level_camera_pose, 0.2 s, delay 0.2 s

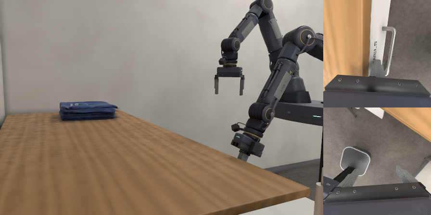R 324 85 1342, 0 100 0, -85 0 52, 110. L 272 335 950, -39 90 -19, 81 43 39, 0. Base. Camera 1086, 0 12 99, 100 -1 0
R581521586500600500415500552110 L568584487461590481581543539000 B500500500

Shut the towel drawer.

R581521586500600500415500552109 L569583488461590482581543539015
